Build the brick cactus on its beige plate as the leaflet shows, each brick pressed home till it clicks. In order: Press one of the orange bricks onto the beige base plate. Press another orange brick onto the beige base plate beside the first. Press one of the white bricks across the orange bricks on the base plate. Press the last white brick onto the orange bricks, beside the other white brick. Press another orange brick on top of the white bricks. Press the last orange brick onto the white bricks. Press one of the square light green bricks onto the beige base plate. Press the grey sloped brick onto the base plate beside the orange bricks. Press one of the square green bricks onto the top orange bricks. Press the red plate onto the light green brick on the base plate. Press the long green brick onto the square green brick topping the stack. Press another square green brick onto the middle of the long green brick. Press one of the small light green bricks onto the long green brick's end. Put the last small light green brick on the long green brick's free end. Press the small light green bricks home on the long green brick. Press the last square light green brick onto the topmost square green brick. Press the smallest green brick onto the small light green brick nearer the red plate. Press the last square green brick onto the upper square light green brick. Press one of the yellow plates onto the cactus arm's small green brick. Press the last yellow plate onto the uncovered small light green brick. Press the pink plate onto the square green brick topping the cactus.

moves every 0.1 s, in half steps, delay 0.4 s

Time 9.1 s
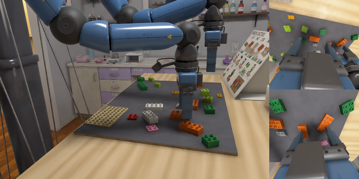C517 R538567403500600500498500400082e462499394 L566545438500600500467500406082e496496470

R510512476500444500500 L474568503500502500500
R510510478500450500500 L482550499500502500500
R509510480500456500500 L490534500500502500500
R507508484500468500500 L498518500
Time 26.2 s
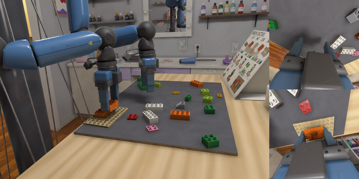C517 R476567425500600500463499407062e409512386 L512564463500600500520500402075e443512495

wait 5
R504506499
R504510501
R504518501
R502524500
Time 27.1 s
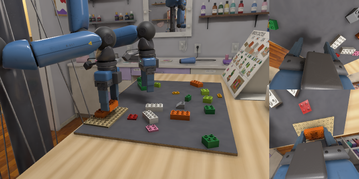C517 R476567425500600499463499407062e409512386 L512564463500600500520500402075e442512495

R502524500
R500522500
R500516500
R500510500
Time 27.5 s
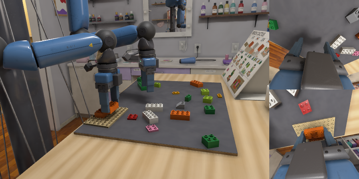C517 R476570425500600499463499407062e410512386 L512564463500600500520500402075e442512495

R502508500
hold
hold
R502512500
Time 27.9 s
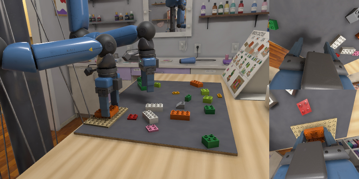C517 R476573425500600499463500407062e409512386 L512564463500600500520500402075e442512495

R502520500
R502530500
R502536500
hold
hold
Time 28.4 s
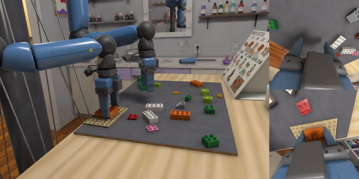C517 R476574425500600499463499407062e409512386 L511564463500600500520500402075e442511495

R502522498
R502514498
R502508500
R502502500
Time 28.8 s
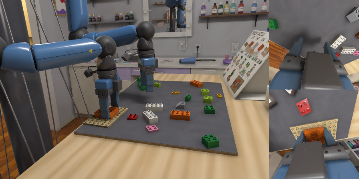C517 R476574425500600499463499407062e410512386 L511564462500600500520500402075e442511494

hold
hold
R502502500500500500510 L502504500500498500474
R502502500500500500509
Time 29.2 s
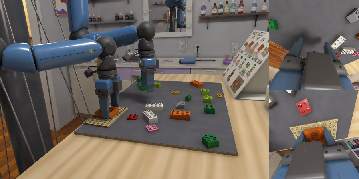C517 R476574425500600499463499407062e409512386 L512564463500600500520500402075e442512495

L502504500500500500500
hold
hold
hold
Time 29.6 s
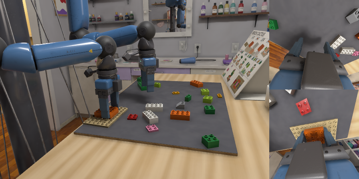C517 R476574425500600499463499407062e409512386 L512564463500600500521500402075e442512495

R502502500 L504506497
R502488500 L506508487500502500500
R503472495 L507510472500504500500
R506462475 L508512454500512500500
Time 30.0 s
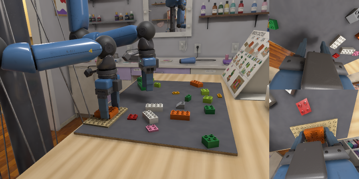C517 R476574425500600500463500407071e409512386 L512564463500600500521500402049e442512495

R509460450 L512516441500520500500
R519472423500502500500 L514518432500526500500
R527488404 L514518430500528500500
R539500400500502500500 L513516435498526500500
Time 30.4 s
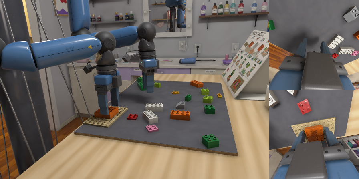C517 R476568423500600500463500407071e408512385 L513566457500600500516500401049e445512494

R550504404 L510516443498524500500
R566506417498502500500 L509514460500518500500
R579508431 L508508476500510500500
R585508452498502500500 L506506489
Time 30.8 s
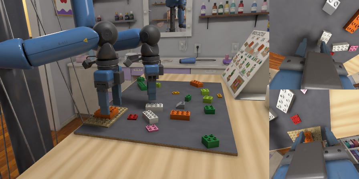C517 R480564407500600500462500408071e406511386 L515568444500600501498501400049e452512490

R581506475
R561504491498502500500
R540504499
R518504501
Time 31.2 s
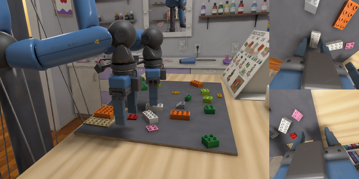C517 R495564390500600501460500408071e416512389 L516570436500600500487500401049e457512486

hold
R502504500
R504504499 L502504498
hold
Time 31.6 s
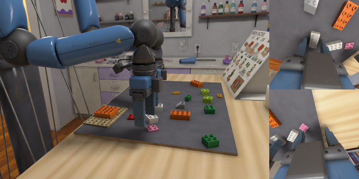C517 R506564388499600500459500409071e430511389 L516570436500600500487500401049e457511485

hold
hold
hold
R504504499 L504504499
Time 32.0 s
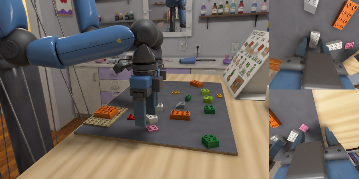C517 R506564388500600500459500409071e429511389 L516570436500600500487500401049e457511485

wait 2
L502506500
L502508500
L502510500
L504518499
L504530499
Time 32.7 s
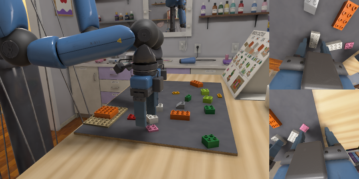C517 R506564388500600500459500409071e430511389 L516570436500600500487500401049e457511485

L502532500
L502522498
L502514498
hold
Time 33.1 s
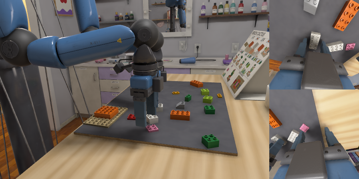C517 R506564388500600500459500409071e430511389 L516573437500600500487500401049e457511485

hold
hold
L504504499500500500460
L504504499500500500460
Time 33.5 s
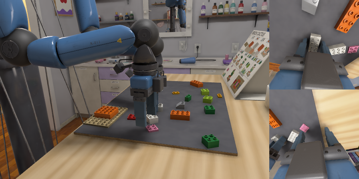C517 R506564388500600500459500409071e430511389 L516576436500600500487500401049e457511485

L502504500500500502460
L502504500500500502460
L502504498500500500467
hold
L498498498
L491486497500502500500
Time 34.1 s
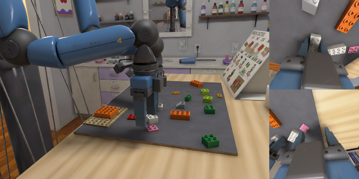C517 R506564388500600500459500409071e430511389 L516576437500600500487500401031e457511485

L473476495500506500500
L450468491500510500500
L429468488500512500500
L416474487500514502500
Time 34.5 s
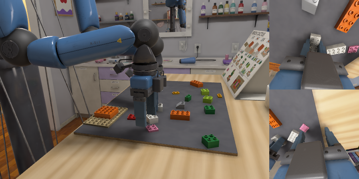C517 R506564388500600500459500409071e430511389 L515575436500600500487500401030e456512486

R502504500 L408482488500516502500
L406490486500518502500
L412498485498516502500
L421506488498514502500
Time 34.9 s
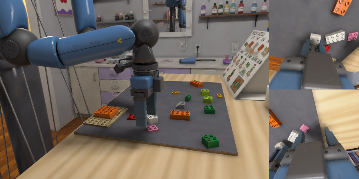C517 R506564388500600500459500409071e430511389 L503568434501600500479500402030e449512492

L437510491500512502500
L460512493500508502500
L481512495
L493508497
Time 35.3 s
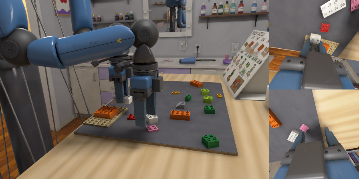C517 R506564388500600500459500409071e430511389 L484565432500600500469500405030e445512498

hold
hold
hold
hold
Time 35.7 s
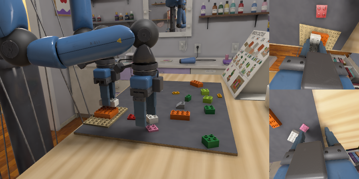C517 R506564388500600500459500409071e430511389 L474567431500600500463500407030e445511502

L504504499500502500500
hold
L502504500500500500500
hold
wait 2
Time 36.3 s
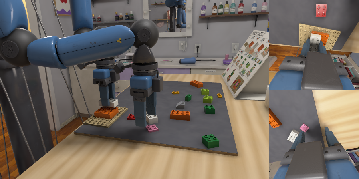C517 R506564388500600500459500409071e430511389 L474567431500600500462500407030e445511502

hold
L504502497
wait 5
L502502500
hold
hold
L500510498
L498516498
L500514498
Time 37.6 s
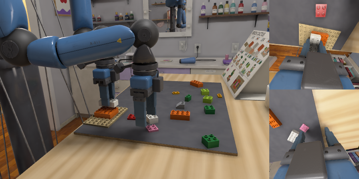C517 R506564388500600500459500409071e430511389 L474567430500600500462500407030e445511502

L502510500
hold
L502506500
hold
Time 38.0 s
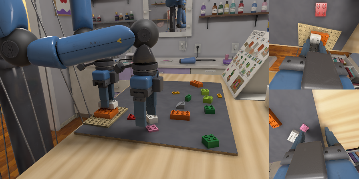C517 R506564388500600500459500409071e430511389 L473569430500600500462500407030e445511503

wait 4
L502504500
L502502500
hold
L504502497
L504504497
L504506499
hold
L502506500
hold
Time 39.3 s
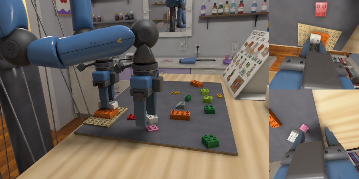C517 R506564388500600500459500409071e430511389 L473569430500600500462500407030e445511502

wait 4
L502514500
L502522500
L502530500
L502536500
L502534500
L502532500
